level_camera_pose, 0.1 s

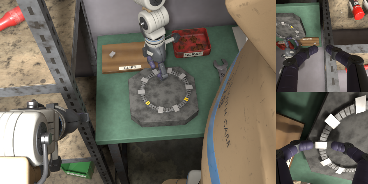R 12 854 641, 2 100 -5, 43 -6 -90, 31, tips 0 -24 130, 0 24 130. L -190 606 340, -4 83 56, -100 0 -7, 14, tips 0 15 146, 0 -15 147. Base. Camera 896, -5 83 55, 100 6 0
R503713410502600495543494410031t500500500i500500500 L453652335496583556400500493014t500500500i500500500 B500500500

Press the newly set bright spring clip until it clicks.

R503712409502600496541496409031i500501500
